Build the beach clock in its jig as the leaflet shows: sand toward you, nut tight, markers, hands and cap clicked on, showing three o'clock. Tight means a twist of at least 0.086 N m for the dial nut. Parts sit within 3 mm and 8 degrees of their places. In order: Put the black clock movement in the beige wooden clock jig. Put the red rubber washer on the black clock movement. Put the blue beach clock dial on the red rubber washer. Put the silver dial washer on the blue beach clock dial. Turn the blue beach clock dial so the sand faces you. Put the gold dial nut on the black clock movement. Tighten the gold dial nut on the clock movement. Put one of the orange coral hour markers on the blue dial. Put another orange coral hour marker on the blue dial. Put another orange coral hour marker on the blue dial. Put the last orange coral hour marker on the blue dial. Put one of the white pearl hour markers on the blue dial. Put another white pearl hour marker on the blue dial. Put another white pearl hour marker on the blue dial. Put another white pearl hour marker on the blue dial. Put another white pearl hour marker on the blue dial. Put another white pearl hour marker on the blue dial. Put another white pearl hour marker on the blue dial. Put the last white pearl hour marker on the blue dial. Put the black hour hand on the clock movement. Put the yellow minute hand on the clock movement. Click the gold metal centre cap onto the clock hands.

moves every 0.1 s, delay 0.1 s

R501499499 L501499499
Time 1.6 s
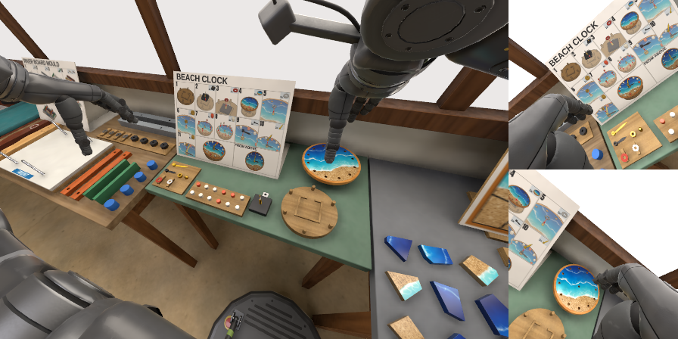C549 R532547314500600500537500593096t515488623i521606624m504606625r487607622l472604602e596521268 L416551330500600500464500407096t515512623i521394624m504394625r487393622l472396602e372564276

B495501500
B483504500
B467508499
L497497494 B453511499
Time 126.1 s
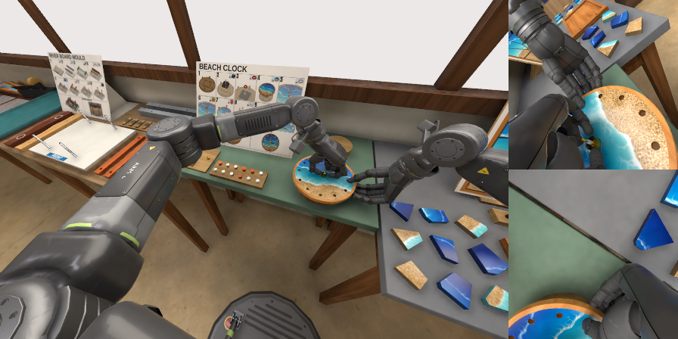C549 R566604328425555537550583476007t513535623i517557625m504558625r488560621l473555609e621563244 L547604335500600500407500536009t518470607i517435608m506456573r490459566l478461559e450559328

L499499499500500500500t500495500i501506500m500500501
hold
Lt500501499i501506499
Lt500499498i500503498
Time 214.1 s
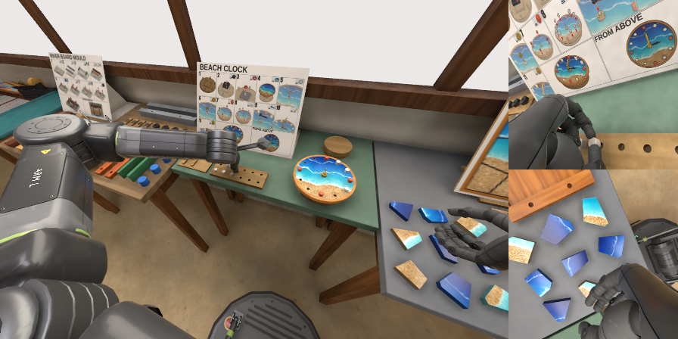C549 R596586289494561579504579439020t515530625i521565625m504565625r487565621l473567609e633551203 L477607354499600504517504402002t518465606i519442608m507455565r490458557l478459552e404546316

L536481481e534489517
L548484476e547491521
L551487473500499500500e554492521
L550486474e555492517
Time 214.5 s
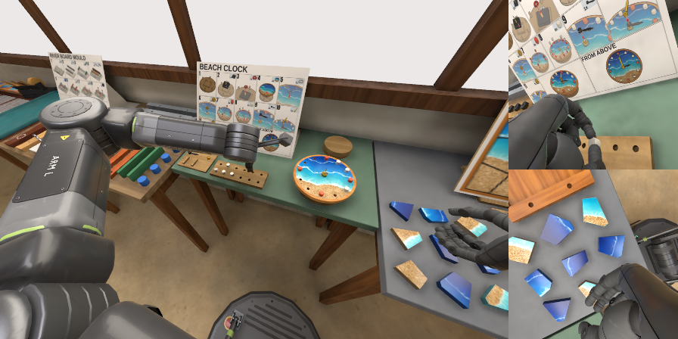C549 R596586289494561579504579439020t515530625i521565625m504565625r487565621l473567609e633551203 L494601345499600505518505402002t518465606i519442608m507455565r490458557l478459552e420542324

L549486474e556493513
L550486474e557492509
L550486473e559482503
L550486473e561472496
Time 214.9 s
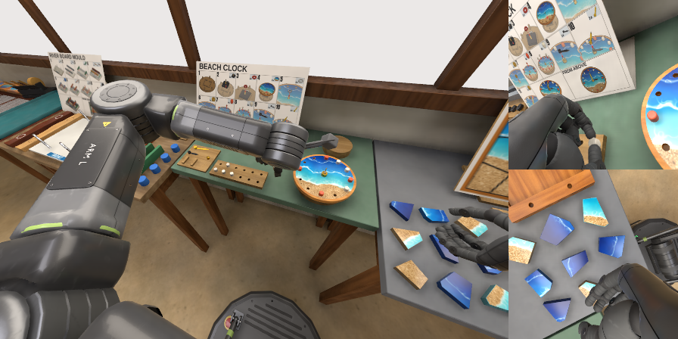C549 R596586289494561579504579439020t515530625i521565625m504565625r487565621l473567609e632551203 L514596335499600504519504402002t518465606i519442608m507455565r490458557l478459552e443537328

L550485474e560472491
L550488474e558489490
L550490474
L548499475
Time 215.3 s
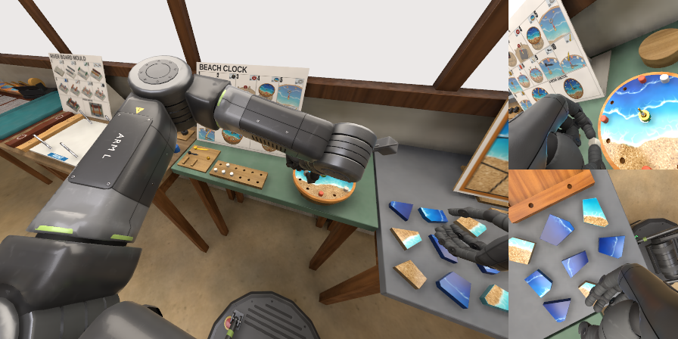C549 R596586289494561579504579439020t515530625i521565625m504565625r487565621l473567609e632551203 L534591325499600504518505402002t518465606i519442608m507455565r490458557l478459552e466531324

L543511477500499500500
L533522481
L519527489e524515492
L507523496
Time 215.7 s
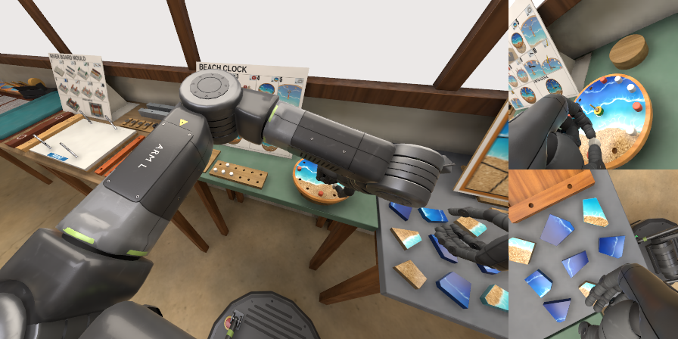C549 R596586289494561579504579439020t515530625i521565625m504565625r487565621l473567609e632551204 L548598318498600504519505402002t518465606i519442608m507455565r490458557l478459552e482536320

hold
hold
hold
L499499499
hold
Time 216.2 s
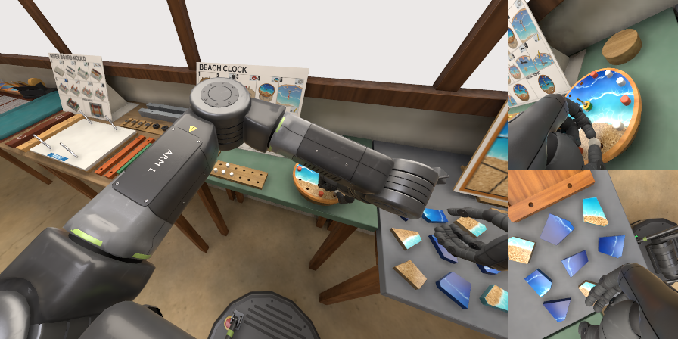C549 R596586289494561579504579439020t515530625i521565625m504565625r487565621l473567609e632551203 L549602318499600504519505402002t518465606i519442608m507455565r490458557l478459552e483538319

L498502500
L498505500
hold
hold
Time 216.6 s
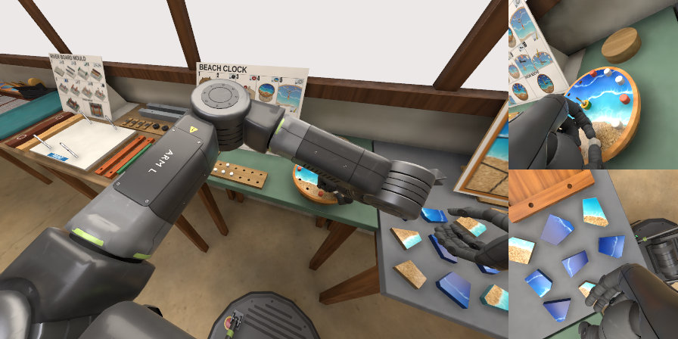C549 R596586289494561579504579439020t515530625i521565625m504565625r487565621l473567609e632551203 L549603318499600504519505402002t518465606i519442608m507455565r490458557l478459552e483539320

hold
Lt501492497i501508496m500500501r500500501
Lt501486493i502513492
Lt502482490i503517489m500500499r500500499
L499500500i503517488l501500499
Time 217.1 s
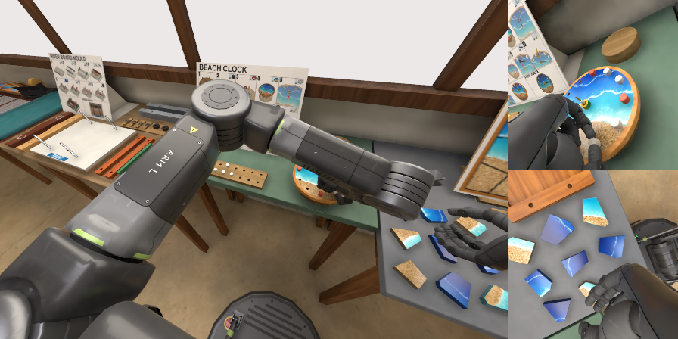C549 R596586289494561579504579439020t515530625i521565625m504565625r487565621l473567609e632551203 L549603318499600504519505402001t518465606i520442608m507455565r490458558l478459552e483539320

L499502500t503482490i502518488m500500498
L499504500e501510501
L499505500m500500499r500499499
L499506500
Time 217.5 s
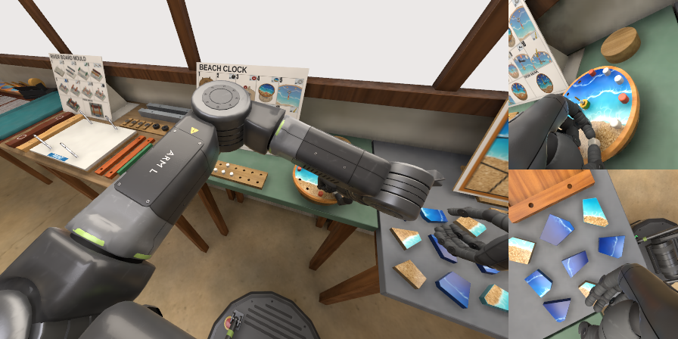C549 R596586289494561579504579439020t515530625i521565625m504565625r487565621l473567609e632551204 L549604318499600505519505402001t517465606i518442608m507455563r490458557l479459552e483541320

L498507500
L498508500
hold
hold
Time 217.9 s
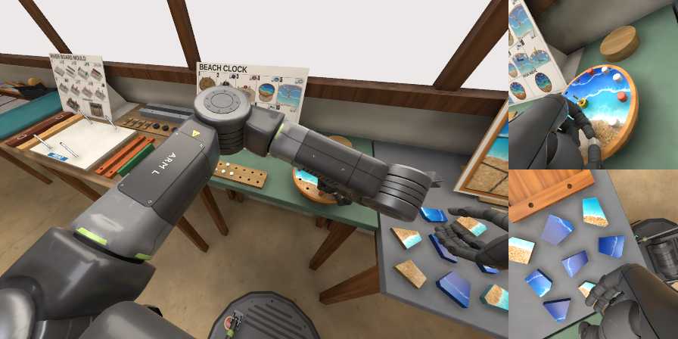C549 R596586289494561579504579439020t515530625i521565625m504565625r487565621l473567609e632551204 L549605318499600505519505402001t517465606i518442608m507455563r490457556l479459551e483542320

hold
L498503500
L498501500t502486493i503514492
L499500500t501495498i501505498
Lt500501500i500499500
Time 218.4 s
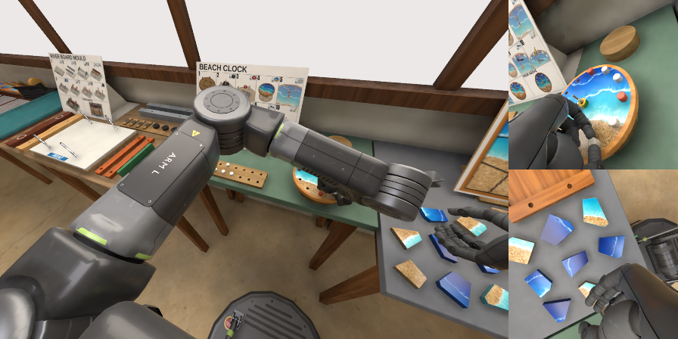C549 R596586289494561579504579439020t515530625i521565625m504565625r487565621l473567609e632551204 L549604318499600504519504402001t517465606i518443608m507455563r490457556l479459551e483541320

Lt500502500
Lt500502500i500498500
Lt500502500i500498500
L498499499t500502500i500498500
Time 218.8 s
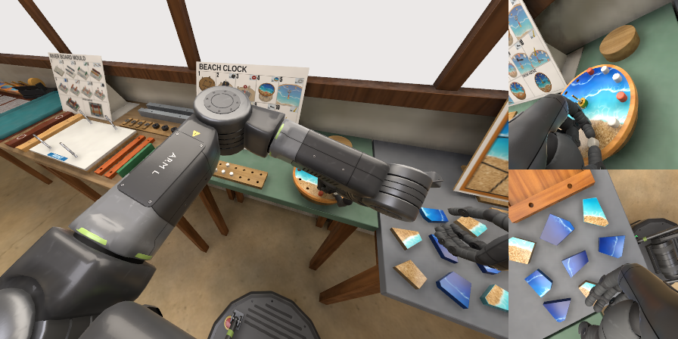C549 R596586289494561579504579439020t515530625i521565625m504565625r487565621l473567609e632551203 L549605318499600504519504402005t517468606i518441608m507455563r490457556l479459551e483542320

hold
L498496499i499497500m500501503r500501502l500501502
L498484500m500500506r500500504l500501504e498487499
L495470502m500500506r500501504l500501503e494470498
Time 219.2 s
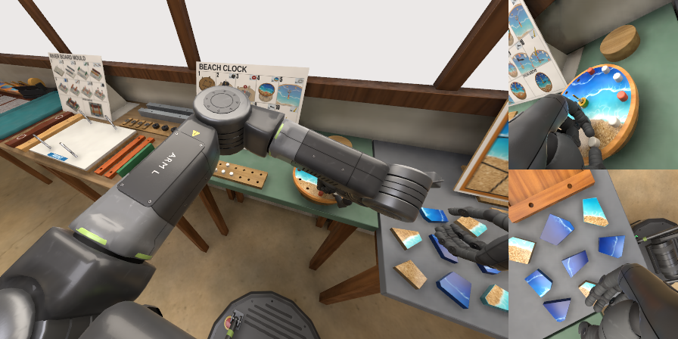C549 R596586289494561579504579439020t515530625i521565625m504565625r487565621l473567609e632551203 L548603318499600504519505402007t517469606i518438608m507456566r490458558l479460553e482540320

L483463506500501499500m500500506l500501505e481464502
L468467511t500500501m500501505r500503504
L455481516500502500500m500501504r500502504l500501504
L449496519m500500502r500501504e450488512
